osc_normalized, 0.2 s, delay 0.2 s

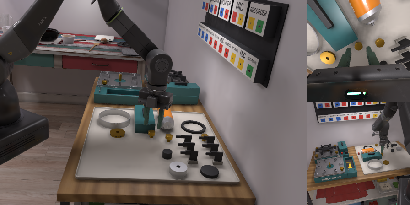R 337 -450 62, 0 0 -100, 10 -100 0, 40. Base. Camera -517 -817 532, 85 37 -39, 43 -90 10

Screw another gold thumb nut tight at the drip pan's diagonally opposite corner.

[0.000, 0.000, -0.068, 0.000, 0.000, 0.000, 0.28, 0.000, 0.000, 0.000]
